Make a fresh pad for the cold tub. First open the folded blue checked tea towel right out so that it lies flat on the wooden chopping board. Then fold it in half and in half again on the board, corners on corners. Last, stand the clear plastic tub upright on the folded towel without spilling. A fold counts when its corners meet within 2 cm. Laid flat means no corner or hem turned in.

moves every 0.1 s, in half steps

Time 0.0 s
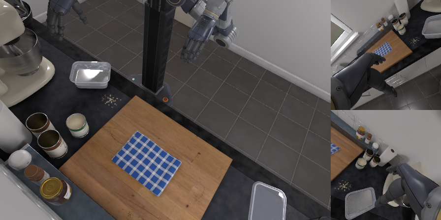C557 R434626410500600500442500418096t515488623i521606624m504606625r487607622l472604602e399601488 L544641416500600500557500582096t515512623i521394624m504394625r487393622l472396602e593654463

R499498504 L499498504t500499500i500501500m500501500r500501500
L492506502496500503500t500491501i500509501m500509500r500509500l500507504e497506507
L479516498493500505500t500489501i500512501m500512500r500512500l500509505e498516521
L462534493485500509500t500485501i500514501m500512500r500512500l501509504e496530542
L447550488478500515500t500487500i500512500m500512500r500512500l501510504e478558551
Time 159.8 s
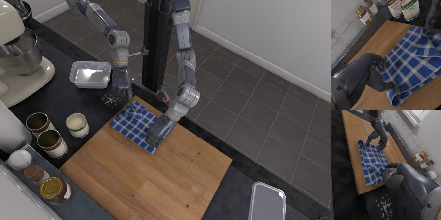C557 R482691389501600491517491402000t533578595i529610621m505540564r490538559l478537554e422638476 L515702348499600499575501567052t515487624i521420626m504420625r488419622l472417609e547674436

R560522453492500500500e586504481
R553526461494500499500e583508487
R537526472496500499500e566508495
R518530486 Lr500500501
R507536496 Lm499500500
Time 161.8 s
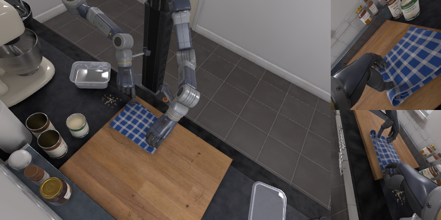C557 R483703403501600495517495402000t533578595i529610621m505540564r490538559l478537554e415646481 L515702348499600499575501567052t515487625i521420625m504419625r488419621l472417609e547674436

R487496539e472500514
R490478533e475486507
R489458525
R485446515
R477442507 Li500500501m500500501
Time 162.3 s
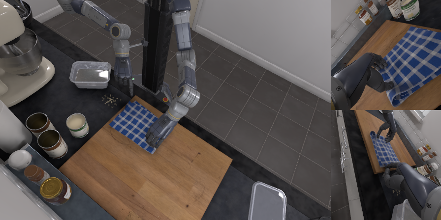C557 R479697411500600495517495402000t533578595i529610621m505540564r490538559l478537554e408643484 L515702348499600499575501567052t515487624i521420625m504420625r488419622l472417609e547674436

R471454500
R473470495 Lm501500501
R483486495 Lt500500501
hold
hold
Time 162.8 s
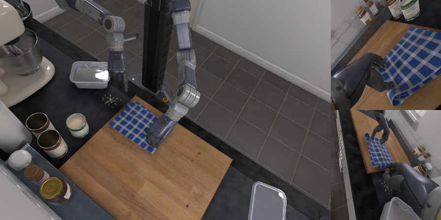C557 R474689410500600495517495402000t533578595i529610621m505540564r490538559l478537554e404640485 L515702348499600499575501567052t515487625i521420626m504420626r488419622l472417609e547674436

Li500499499
R500500502 Lm500500499r500500499
R503510495
R507522486
R512534477e522508489
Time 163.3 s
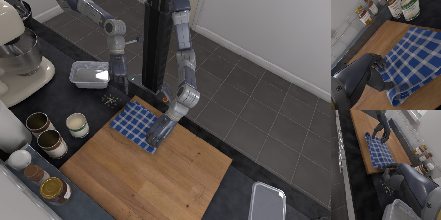C557 R475692408500600495517495402000t533578595i529610621m505540564r490538559l478537554e406641484 L515702348499600499575501567052t515487625i521419625m504420625r488419621l472417609e547674436

R513542471 Lm499500500r500500501
R510540478
R506534489 Lt500501499
R502528498
R500524502
